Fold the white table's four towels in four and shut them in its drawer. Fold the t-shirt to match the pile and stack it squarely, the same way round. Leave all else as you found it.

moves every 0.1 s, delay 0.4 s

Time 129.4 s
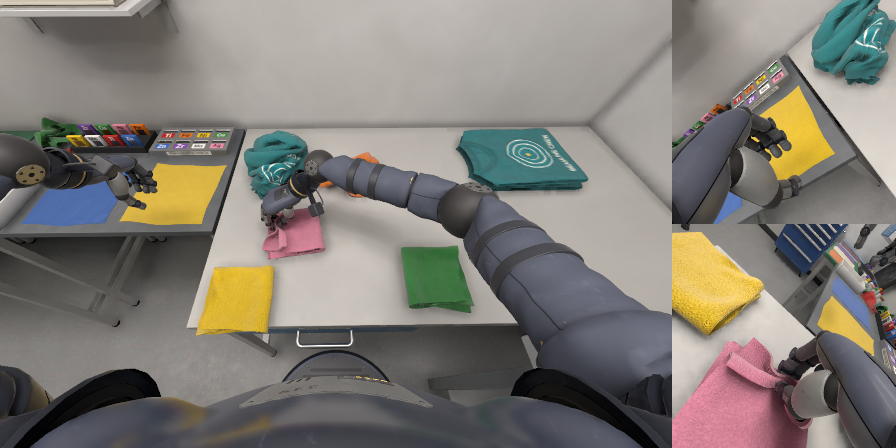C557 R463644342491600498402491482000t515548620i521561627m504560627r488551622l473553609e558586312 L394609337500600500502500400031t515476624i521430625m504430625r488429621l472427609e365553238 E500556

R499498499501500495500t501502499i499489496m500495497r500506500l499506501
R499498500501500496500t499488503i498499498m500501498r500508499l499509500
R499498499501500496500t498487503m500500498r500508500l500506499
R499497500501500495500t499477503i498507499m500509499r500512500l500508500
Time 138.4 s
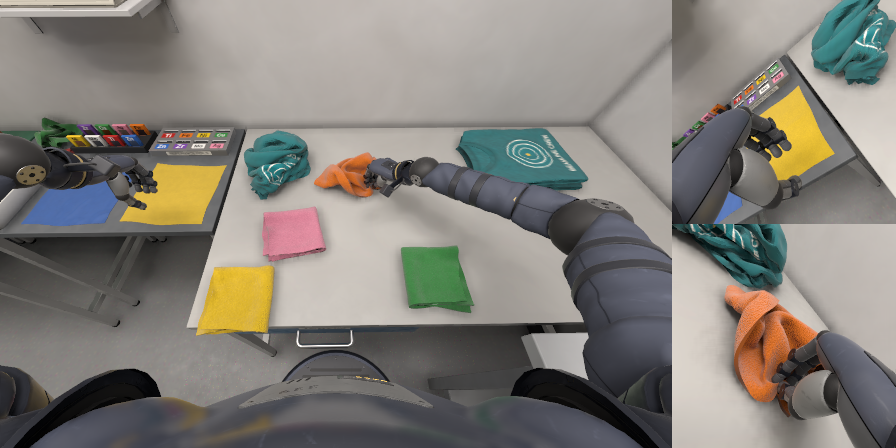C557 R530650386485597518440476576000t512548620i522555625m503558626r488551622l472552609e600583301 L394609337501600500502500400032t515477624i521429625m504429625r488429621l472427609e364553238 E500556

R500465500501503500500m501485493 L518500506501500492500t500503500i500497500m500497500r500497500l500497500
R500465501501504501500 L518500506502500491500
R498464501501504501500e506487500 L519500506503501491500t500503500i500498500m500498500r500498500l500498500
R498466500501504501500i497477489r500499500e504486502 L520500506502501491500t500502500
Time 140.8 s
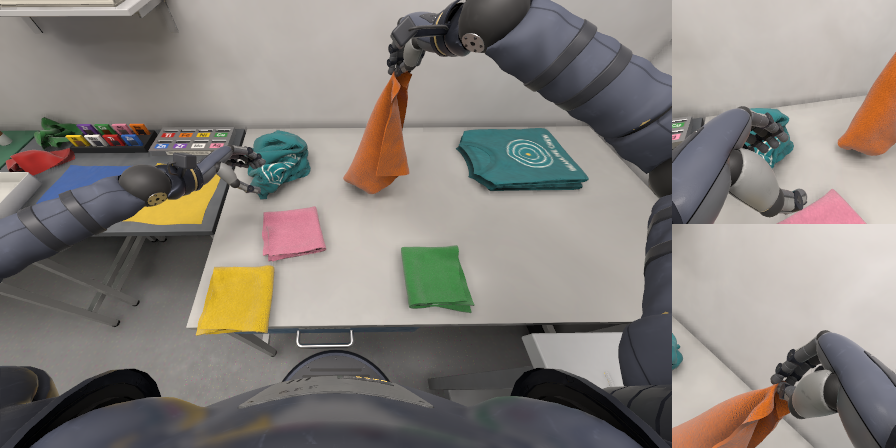C557 R532561383488591539473459587000t512548621i523554625m503558627r488549622l472551609e610552301 L456609355569570518501525403061t515491624i521415625m504415625r487415621l472412609e371572260 E500556

R517475487503500501500 L532501507504503490500
R514481489503500501500 L526501506503502492500
R510488493 L518501504502501494500
R505494497501500500500 L508501502501501497500
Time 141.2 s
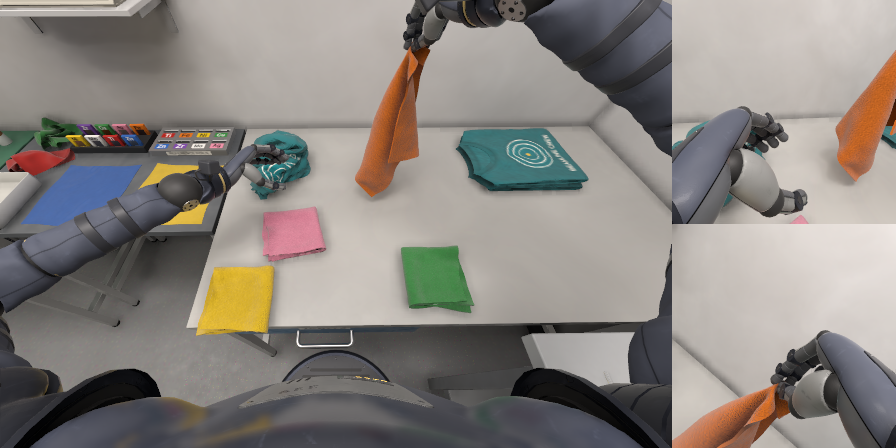C557 R538549379487588545475453585000t512548621i523554625m503558627r488549622l472551609e614548298 L470609359580557520501531405062t515492624i521415625m504414625r487414621l472412609e377583266 E500556

L501500501
hold
hold
hold
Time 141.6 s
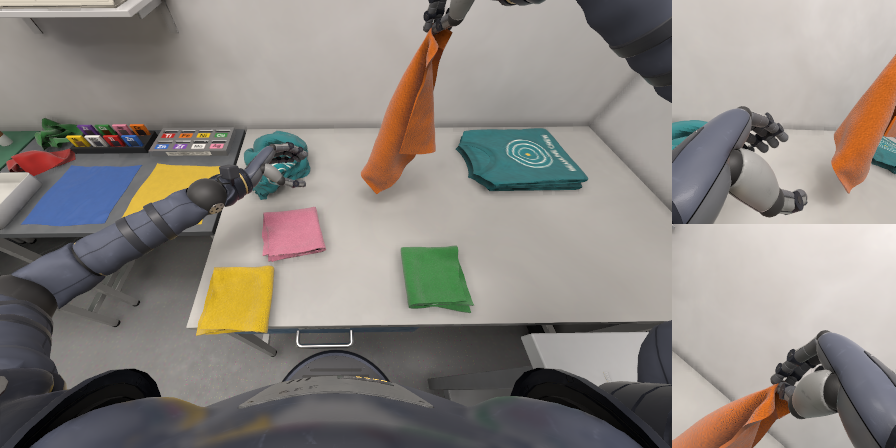C557 R543542375486587548476450583000t512548620i523554625m503558627r488549622l472551609e618546293 L480609361586547519502534406062t515492624i521415625m504414625r487414621l472412609e385593270 E500556

hold
hold
L500500500
hold
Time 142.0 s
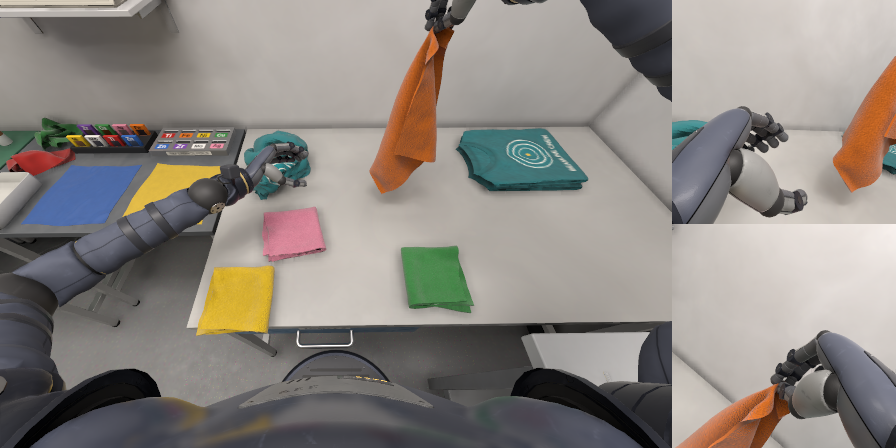C557 R543541375486587548476450583000t512548620i523554625m503558627r488549622l472551609e619546293 L480609361586547519502534406062t515492624i521415625m504414625r487414621l472412609e385592271 E500556

hold
hold
hold
hold
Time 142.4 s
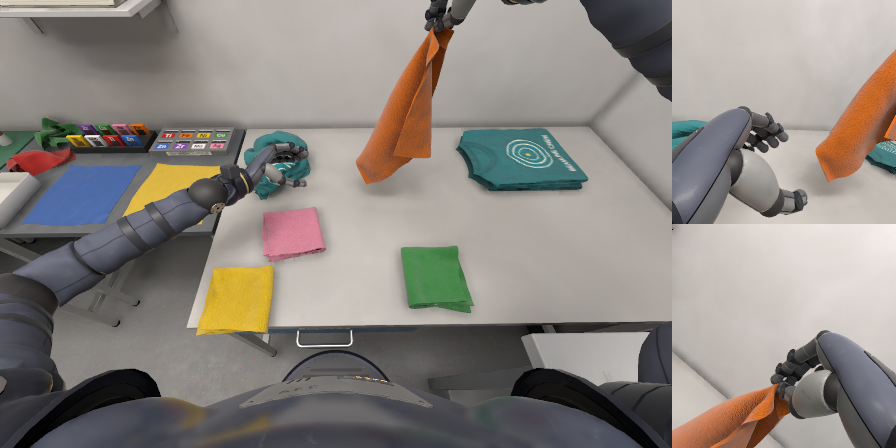C557 R543542375486587548476450583000t512548620i523554625m503558627r488549622l472551609e619546293 L480609361586547519502534406062t515492624i521415625m504414625r487414621l472412609e385592271 E500556

hold
hold
hold
hold
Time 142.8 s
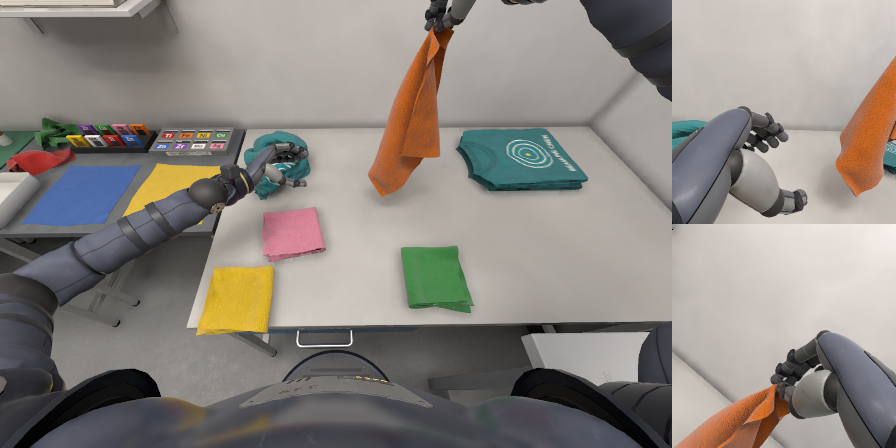C557 R543542375486587548476450583000t512548620i523554625m503558627r488549622l472551609e619546293 L480609361586547519502534406062t515492624i521415625m504414625r487414621l472412609e385592271 E500556

hold
hold
hold
hold
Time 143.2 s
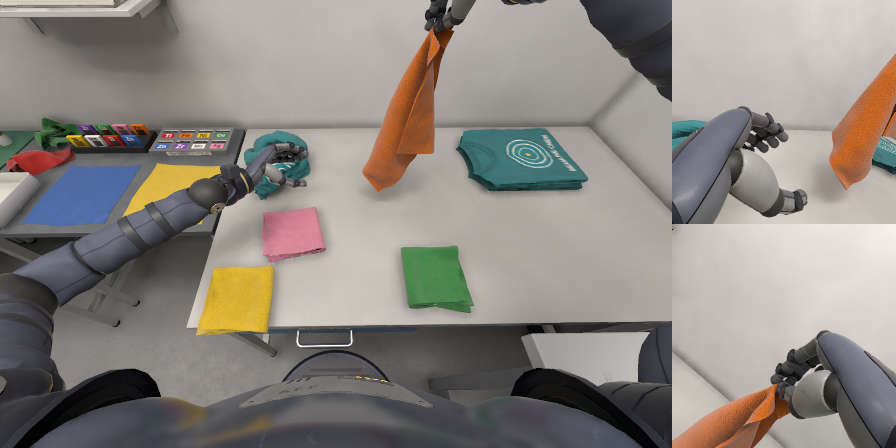C557 R543542375486587548476450583000t512548620i523554625m503558627r488549622l472551609e619546293 L480609361586547519502534406062t515492624i521415625m504414625r487414621l472412609e385592271 E500556

hold
hold
hold
hold
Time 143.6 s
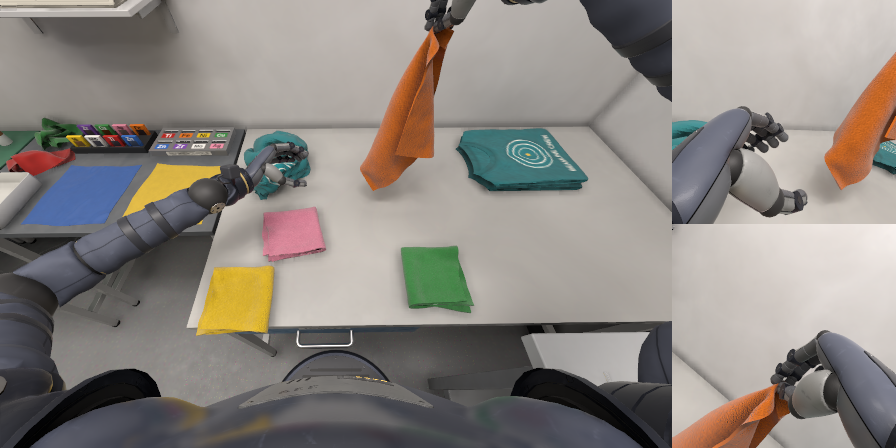C557 R543542375486587548476450583000t512548620i523554625m503558627r488549622l472551609e619546293 L480609361586547519502534406062t515492624i521415625m504414625r487414621l472412609e385592271 E500556

hold
hold
hold
hold
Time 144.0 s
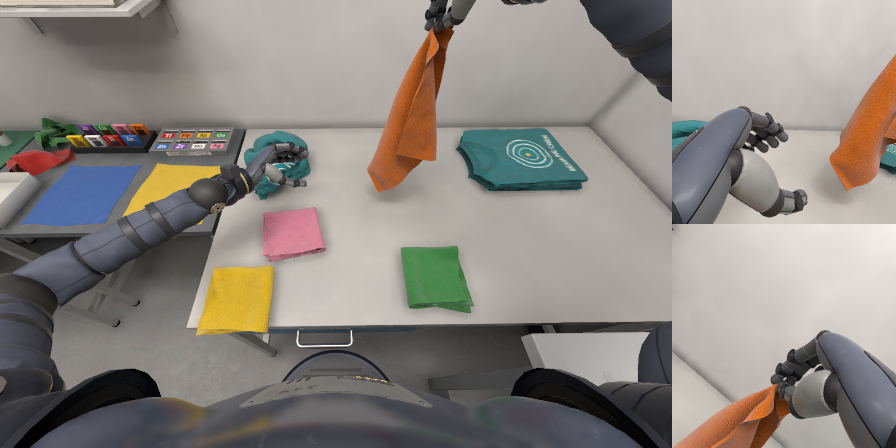C557 R543542375486587548476450583000t512548620i523554625m503558627r488549622l472551609e619546293 L480609361586547519502534406062t515492624i521415625m504414625r487414621l472412609e385592271 E500556

hold
hold
hold
hold
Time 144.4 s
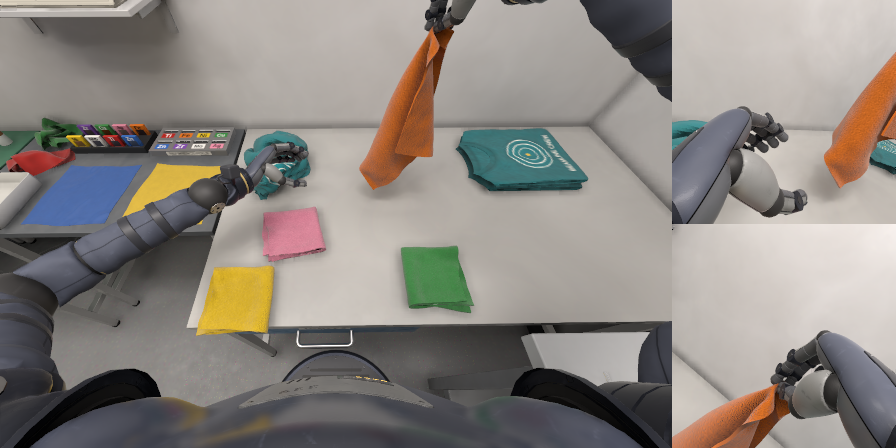C557 R543542375486587548476450583000t512548620i523554625m503558627r488549622l472551609e619546293 L480609361586547519502534406062t515492624i521415625m504414625r487414621l472412609e385592271 E500556

hold
hold
hold
hold
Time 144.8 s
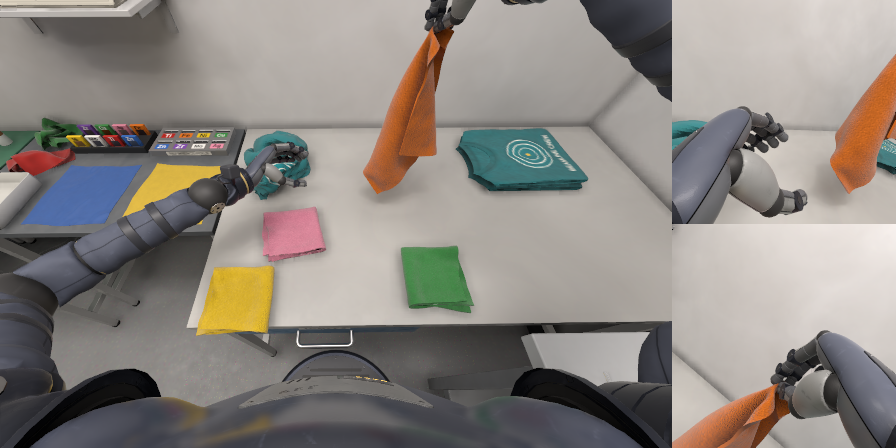C557 R543542375486587548476450583000t512548620i523554625m503558627r488549622l472551609e619546293 L480609361586547519502534406062t515492624i521415625m504414625r487414621l472412609e385592271 E500556

hold
hold
hold
hold
